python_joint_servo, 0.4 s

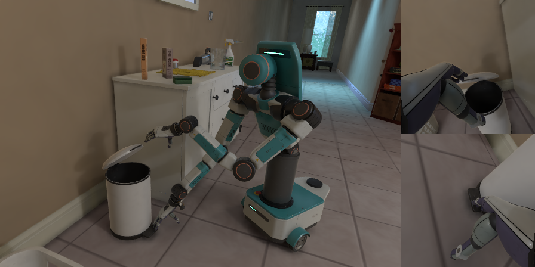R joints 42 10 -11 39 3 -29 24, 563 -269 50, -21 5 -98, 94 -27 -22, 93, tips 15 -10 122, 23 123 109, 4 130 113, -15 127 108, -28 102 98. L joints 64 -14 -44 92 18 -67 23, 613 -284 579, 5 -46 -89, -77 55 -33, 93, tips 15 10 122, 21 -103 119, 4 -105 123, -13 -106 119, -28 -102 98. Torso joints 11. Camera 1078 834 1080, -50 -79 -35, -85 52 5
right.servo_j([0.729, 0.176, -0.186, 0.677, 0.052, -0.505, 0.419])
right.gripper.move(0.093)
right.move_thumb(0.015, -0.010, 0.122)
right.move_index(0.023, 0.123, 0.109)
right.move_middle(0.004, 0.130, 0.113)
right.move_ring(-0.015, 0.127, 0.108)
right.move_little(-0.028, 0.102, 0.098)
left.servo_j([1.113, -0.249, -0.769, 1.600, 0.318, -1.161, 0.400])
left.gripper.move(0.093)
left.move_thumb(0.015, 0.010, 0.122)
left.move_index(0.021, -0.103, 0.119)
left.move_middle(0.004, -0.105, 0.123)
left.move_ring(-0.013, -0.106, 0.119)
left.move_little(-0.028, -0.102, 0.098)
torso.move(0.011)

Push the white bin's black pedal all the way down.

right.servo_j([0.825, 0.157, -0.205, 0.462, 0.113, -0.424, 0.364])
right.move_index(0.023, 0.123, 0.108)
right.move_middle(0.005, 0.127, 0.116)
left.servo_j([1.117, -0.251, -0.768, 1.597, 0.319, -1.163, 0.400])
